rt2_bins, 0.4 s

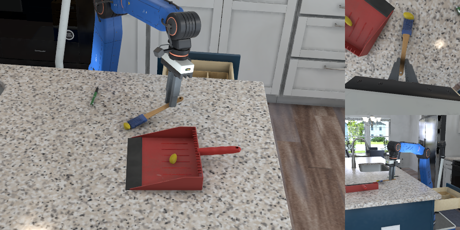R 615 -586 972, -9 -7 -99, -55 84 -1, 16. Camera 661 -1980 1849, -2 83 -56, 100 6 5

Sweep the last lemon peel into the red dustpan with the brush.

0 98 145 128 128 128 179 254
